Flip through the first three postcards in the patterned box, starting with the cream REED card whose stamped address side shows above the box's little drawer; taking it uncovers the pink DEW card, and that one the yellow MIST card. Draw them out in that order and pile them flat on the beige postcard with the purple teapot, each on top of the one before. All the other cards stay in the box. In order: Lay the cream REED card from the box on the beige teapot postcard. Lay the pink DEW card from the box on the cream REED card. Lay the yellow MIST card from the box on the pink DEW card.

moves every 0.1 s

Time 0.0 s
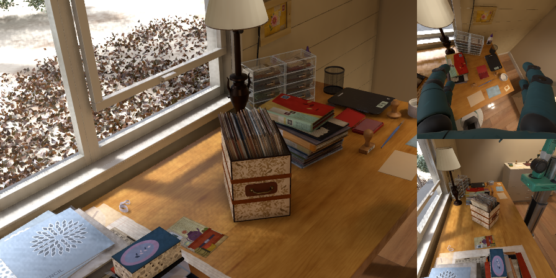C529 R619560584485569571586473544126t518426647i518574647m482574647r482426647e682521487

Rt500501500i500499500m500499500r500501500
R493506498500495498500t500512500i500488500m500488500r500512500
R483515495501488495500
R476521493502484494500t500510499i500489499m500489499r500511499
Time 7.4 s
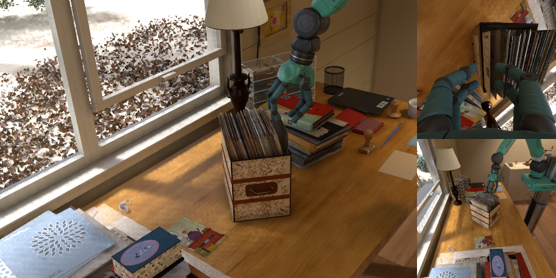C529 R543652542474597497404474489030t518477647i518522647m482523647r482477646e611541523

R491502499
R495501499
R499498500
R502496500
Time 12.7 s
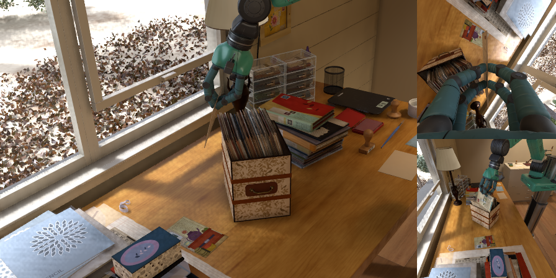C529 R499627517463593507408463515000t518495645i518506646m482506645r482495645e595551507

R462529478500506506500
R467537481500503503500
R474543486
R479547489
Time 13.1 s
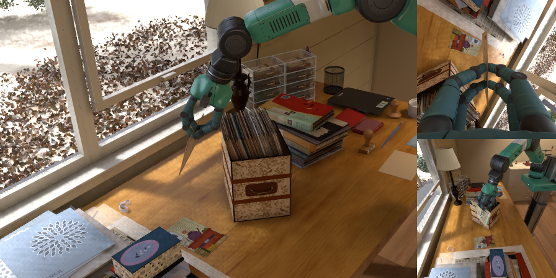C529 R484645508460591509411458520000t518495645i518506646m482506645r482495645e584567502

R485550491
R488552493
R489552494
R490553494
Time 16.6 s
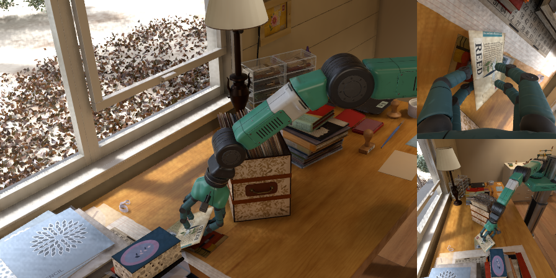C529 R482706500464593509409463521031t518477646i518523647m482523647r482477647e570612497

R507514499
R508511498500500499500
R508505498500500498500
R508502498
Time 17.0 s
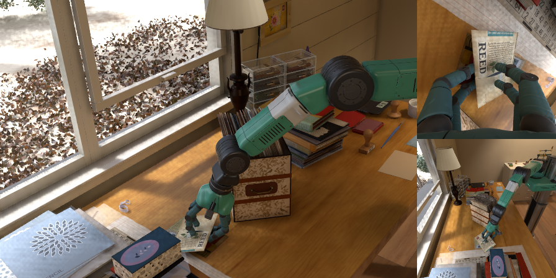C529 R485712499467594508408466521031t518477646i518523647m482523647r482477647e570613497

R508500498499500498500
R509498498
R508489498500500498500
R508483498500500498500
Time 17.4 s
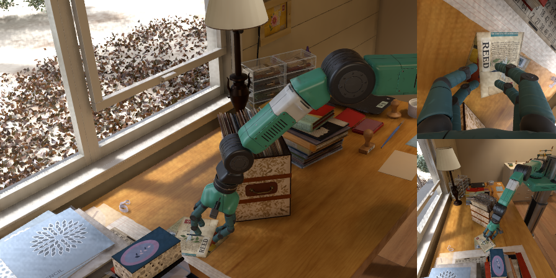C529 R489711499468595507408467521031t518477646i518523647m482523647r482477647e571608497

R505486498
hold
R500500500
hold
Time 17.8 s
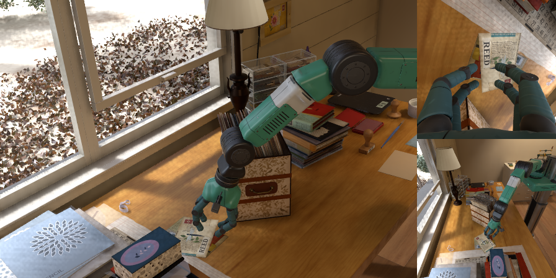C529 R490707498470595507407469521031t518477646i518523647m482523647r482477647e571604496

R502497501
R507479503500498500500
R512460504500497499500
R515449505500496499500
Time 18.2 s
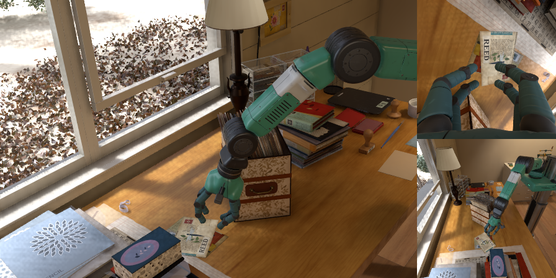C529 R492701499470595507407469519031t518477646i518523647m482523647r482477647e573594497

R517450505500496499500
R516449506500495499500
R516449505499495499500
R516449505499496499500
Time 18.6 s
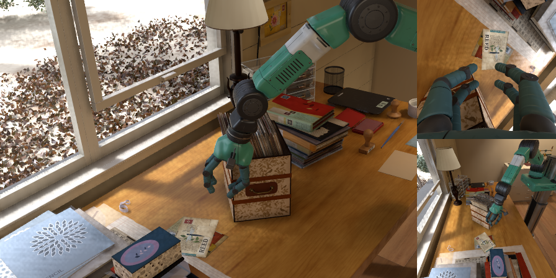C529 R500677501470595504406470512031t518477646i518523647m482523647r482477647e580573500

R516450506500496498500
R516451506500496498500
R518452508500495499500
R522454513500495499500
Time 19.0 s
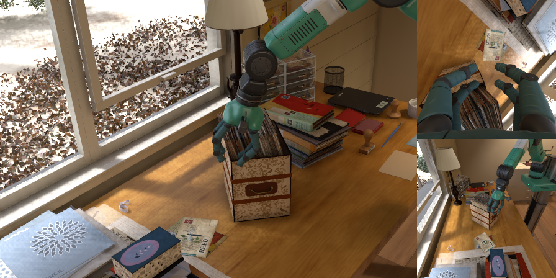C529 R507656504471596502404471506031t518477646i518523647m482523647r482477647e590557502

R526460520500495499500
R530471528500495499500
R533482534500495498500
R535493538500495498500
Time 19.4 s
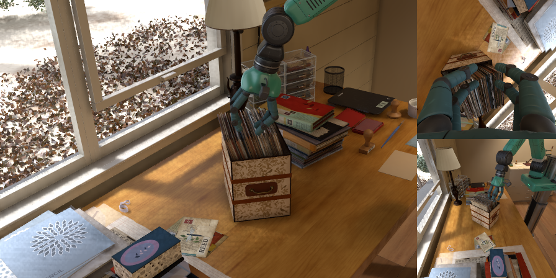C529 R519643515472596500404472499031t518477646i518523647m482523647r482477647e602545508

R534502540500495499500
R534506541500495499500
R533507540500496499500
R531509537500496499500
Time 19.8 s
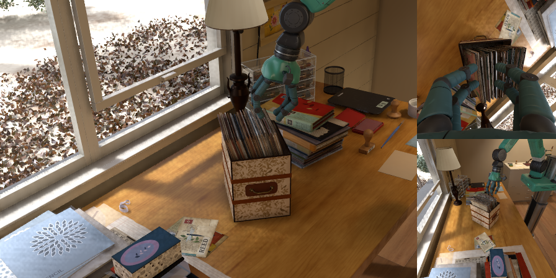C529 R533644533473596498404473493031t518477646i518523647m482523647r482477647e610540517

R527512531500497499500
R516508519500498499500
R505503507
hold
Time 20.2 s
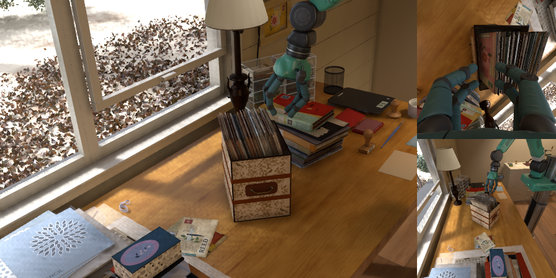C529 R541647542474597497404474489031t518477646i518523647m482523647r482477647e612540522

hold
R497509500
R495516500
R496515499
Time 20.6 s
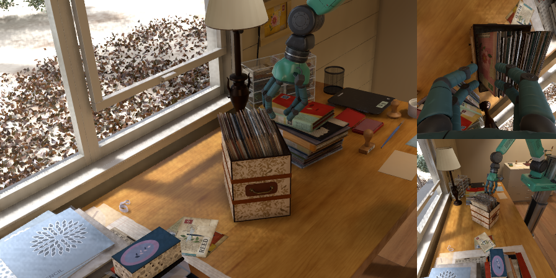C529 R540650542475597497404474489031t518477646i518523647m482523647r482477647e610542523

R499508500
R504503500
R507502501
R509501501
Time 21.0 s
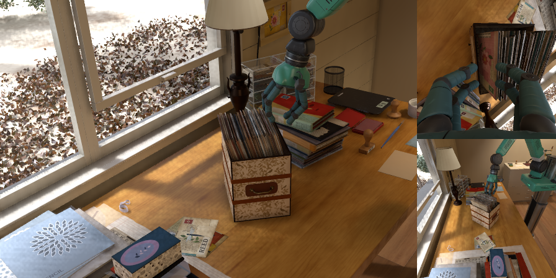C529 R540652542474597497404474489032t518477646i518524647m482524647r482477647e609542523

R512501501i500498500m500498500
R515501501
R515501501i500497500m500497500
R511502501i500497499
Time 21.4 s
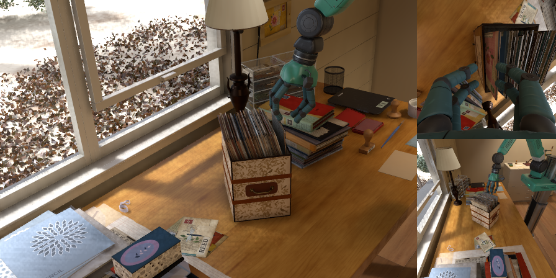C529 R546652542474596497404473489032t518477646i518524647m482524647r482477647e613539523

R507502500i500497499
R504502500m500498499
Ri500499500m500497499
R501501500
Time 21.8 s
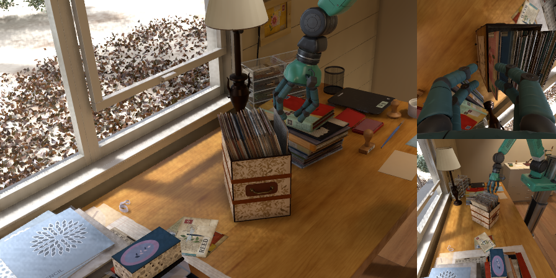C529 R547652542474596497404474490030t518477646i518523646m482524647r482477647e614539523

R500500500
R500499500m500497499
R499498500
R495498500501500500500
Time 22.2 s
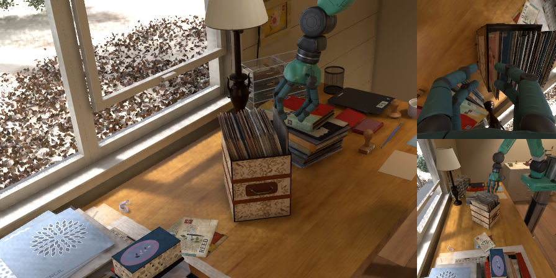C529 R547651542474597497404474489029t518477646i518522646m482522646r482477647e614539523

R491499499i500501500m500501500
R490502499
R493504499
R496503500
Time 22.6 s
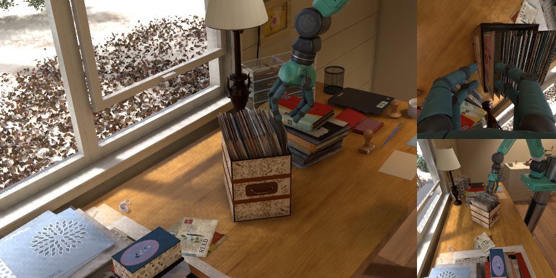C529 R544652542474597498404474489030t518477646i518523646m482522646r482477647e612540523

hold
hold
hold
hold
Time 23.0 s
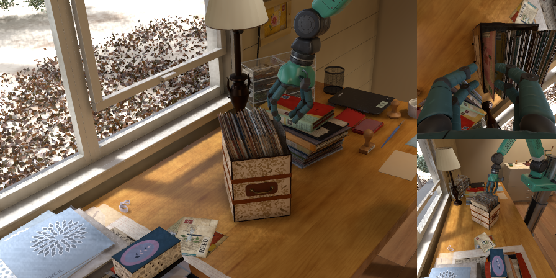C529 R543652542474597498404474489030t518477646i518523646m482523646r482477647e611540523

R500501498504505500500
R499502497508509500500
R499502496512508501500
R500502497514505501500
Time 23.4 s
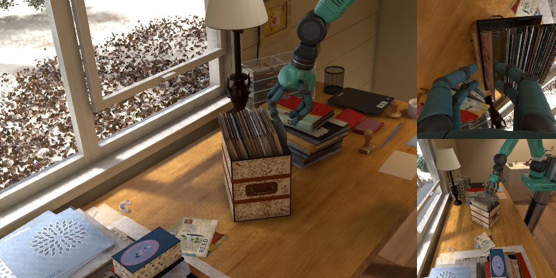C529 R543653541474596510403474495030t518477646i518523646m482523646r482477647e611540519

R500501499512498501500
R501501502507491501500
R502501504500489500500
R502502504492492498500
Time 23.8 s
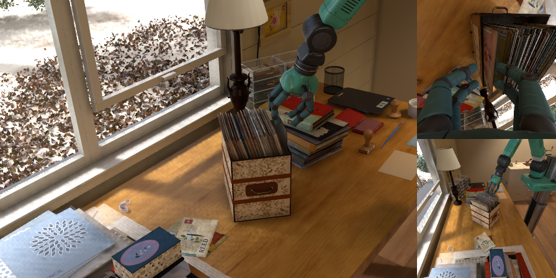C529 R543653542471594518405474486030t518477646i518523646m482523646r482477647e611539517

R500502502490495498500
R498502501493498499500
R499500500
hold
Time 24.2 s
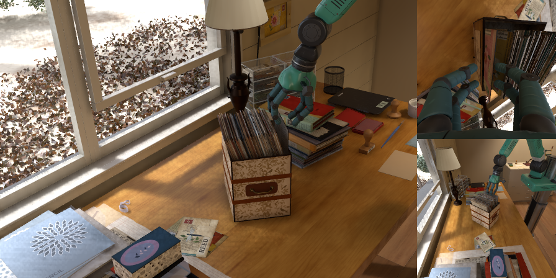C529 R543654542473596507405474483030t518477646i518523646m482523646r482477647e611540521

hold
R499500500495502497500t500504501i500495500m500496501r500506500
R497501500490504494500
R496505500491503494500t500504500m500496500r500506500
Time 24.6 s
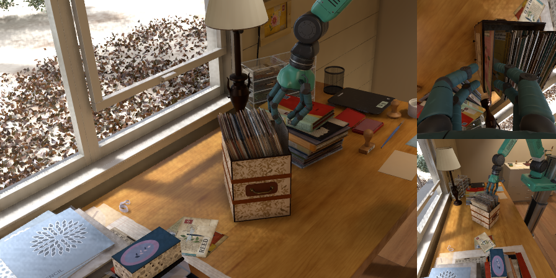C529 R543654542476597503404477486027t518479647i518521647m482521647r482479647e609542522

R496508500497501494500t500506500i500495500m500494500r500506500
R497506499t500506500i500495500m500494500r500506500
R496502499t500505500i500495500r500506500
R496500500t500505500i500495500m500494500r500506500
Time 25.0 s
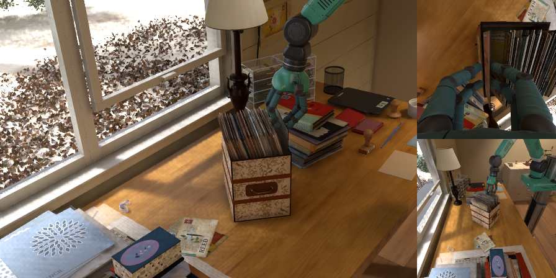C529 R542656542483598498402483489013t518486647i518515647m482514647r482487647e606545523

R497500500t500505500i500495500m500494500r500506500
R498500499t500505500i500495500m500494500r500506500
Rt500505500i500495500m500494500r500506500
R500500500t500505500i500495500m500494500
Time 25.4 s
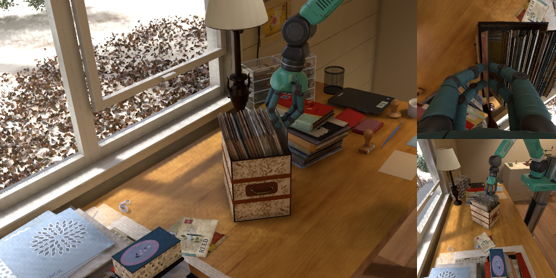C529 R541656542483598498402483489002t518492647i518509647m482509647r482493647e606545523

Rt500504500i500495500m500499499r500501499
Rt500508496i500488494m500486493r500514493
Rt500516490i500476485m500474484r500526484
Rt500522486i500468478m500466478r500534477
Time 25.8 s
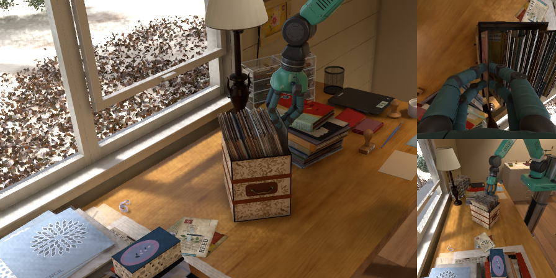C529 R541656542483598498402482489000t518494647i518507647m482507647r482494647e606545523

R499498500i500469480r500533478
R499495500t500520488m500468479r500532479
R499491500
R499487500
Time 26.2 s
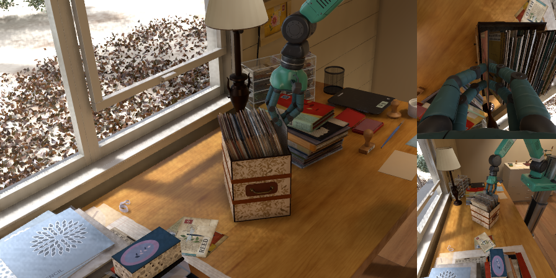C529 R541654542483598499402483489000t518495646i518507646m482506646r482495646e606544523

R499480500
R500473500
R501462500
R501453500
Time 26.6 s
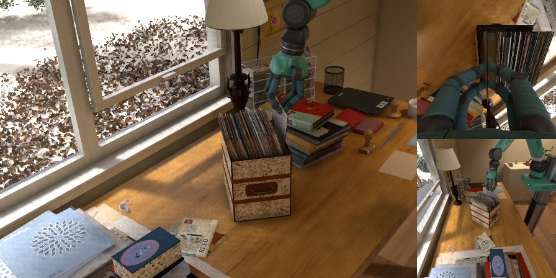C529 R541643542482598498402482489000t518496645i518507646m482506646r482495646e611540521

R501450500
R501455500
R501472500
R500489500
